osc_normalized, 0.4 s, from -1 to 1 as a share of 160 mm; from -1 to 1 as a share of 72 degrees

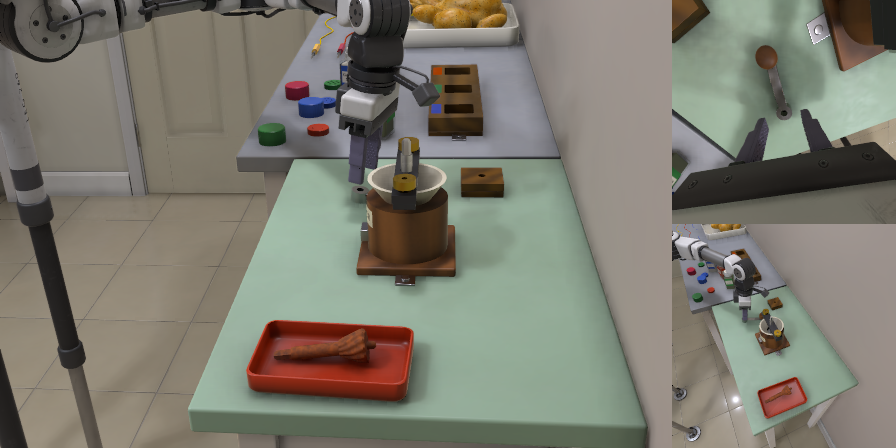R 693 -112 53, -12 5 -99, -41 -91 1, 46. Camera 637 -1213 512, 1 90 -44, 100 -4 -5

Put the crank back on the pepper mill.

[-0.009, 0.004, -0.040, 0.001, -0.002, 0.002, 0.16]
